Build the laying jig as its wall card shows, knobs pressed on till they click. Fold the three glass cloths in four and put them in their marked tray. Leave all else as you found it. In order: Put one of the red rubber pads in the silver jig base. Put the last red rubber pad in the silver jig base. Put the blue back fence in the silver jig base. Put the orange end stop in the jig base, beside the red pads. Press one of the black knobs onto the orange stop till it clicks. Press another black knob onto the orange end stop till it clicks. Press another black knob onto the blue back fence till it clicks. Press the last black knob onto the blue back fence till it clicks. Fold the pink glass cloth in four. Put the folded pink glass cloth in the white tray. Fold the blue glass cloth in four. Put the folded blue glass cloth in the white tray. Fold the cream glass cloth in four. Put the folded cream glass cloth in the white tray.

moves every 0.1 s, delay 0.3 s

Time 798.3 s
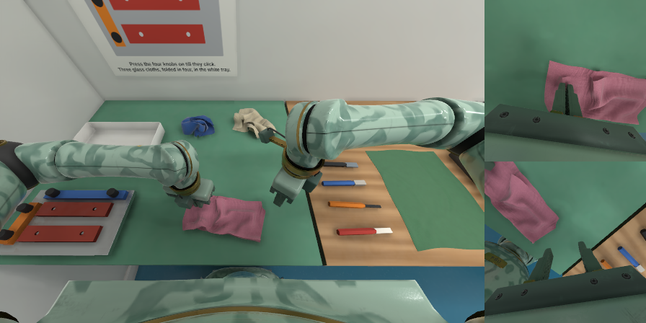C555 R526595293500600500558500582050e598546299 L467620295500600499598500479003e395561291 E500555

hold
hold
hold
L499500501
L498500502
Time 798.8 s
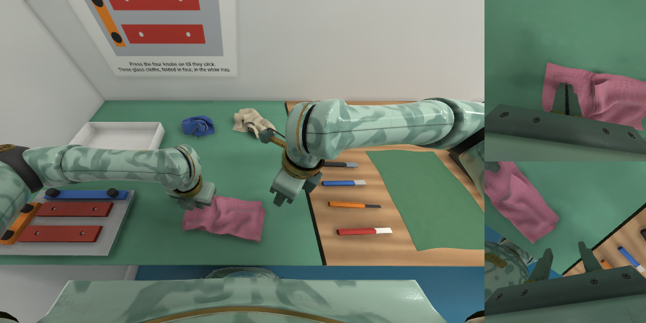C555 R526595293500600500558500582050e598546299 L467622296500600500598500479003e395563291 E500555

L496500504
L495500505
L494500506
L494500506
L494500506
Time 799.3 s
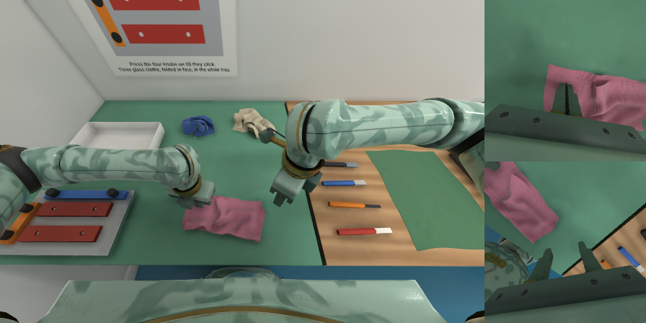C555 R526595293500600500558500582050e598546299 L466623297500600500598500479003e394563290 E500555

L495500506
L496500505
L497500503
hold
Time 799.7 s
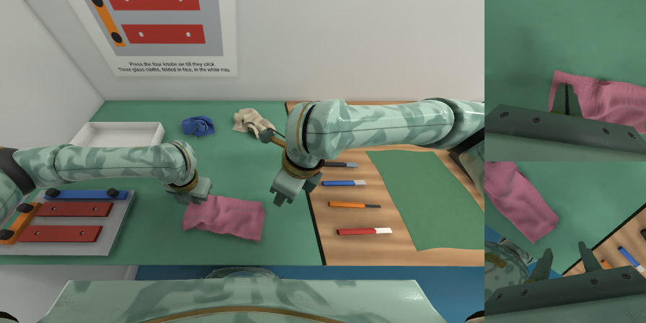C555 R526595293500600500558500582050e598546299 L464623299500600500598500479003e392562289 E500555

L499500500
hold
hold
L500496500
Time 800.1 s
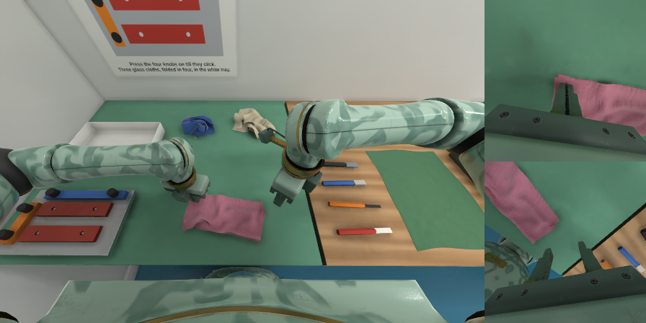C555 R526595293500600500558500582050e598546299 L463623301500600500598500479003e392562288 E500555

L499492500
L499487500
L499484500
L499486500
L499490500
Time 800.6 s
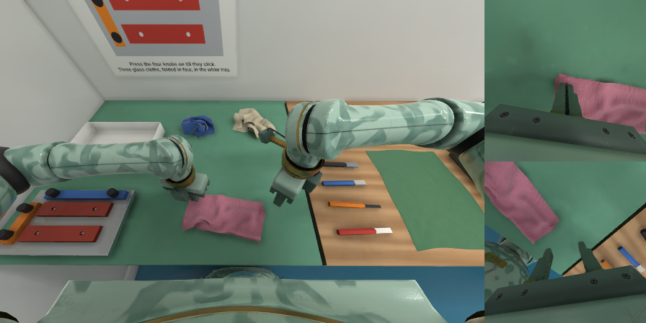C555 R526595293500600500558500582050e598546299 L462621301500600500598500479003e391561288 E500555

L500494500
hold
hold
hold
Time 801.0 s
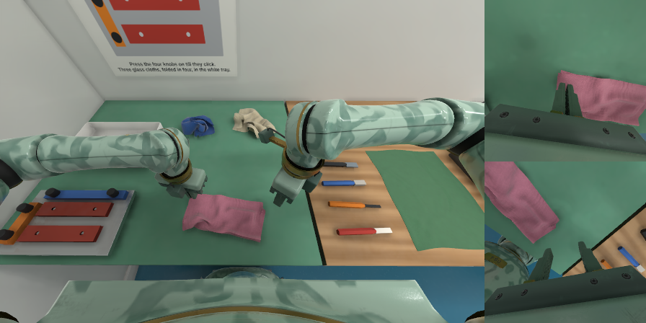C555 R526595293500600500558500582050e598546299 L462616301500600500598500479003e390557289 E500555

L497496501500500500540
L493492502500501500540
L489488504500501500540
L486485506500501500527
L485484507
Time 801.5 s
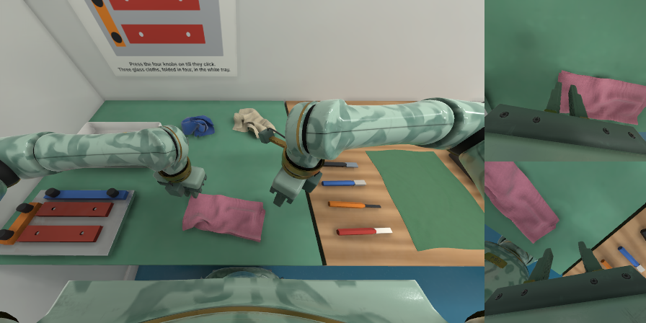C555 R526595293500600500558500582050e598546299 L461614301500600500598500479031e390556289 E500555

L484483507
L484483508500501500500
L484483507
L484483507500501500500
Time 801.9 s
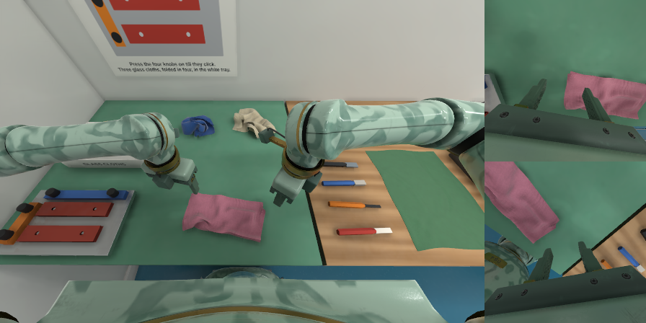C555 R526595293500600500558500582050e598546299 L456608304500600500597499477070e386552287 E500555

L485484507
L488487505
L491491504
L495495502
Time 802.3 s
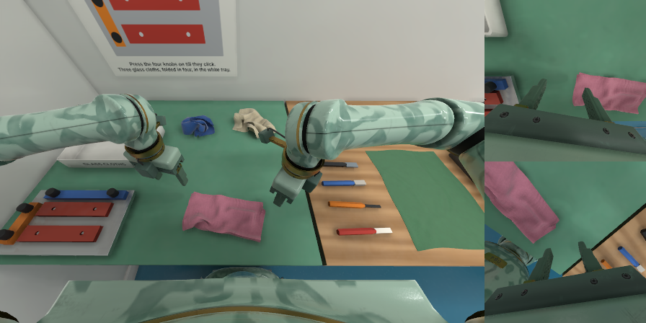C555 R526595293500600500558500582050e598546299 L449601307501600500597499476070e381547283 E500555

L499498500500501500500
hold
hold
hold
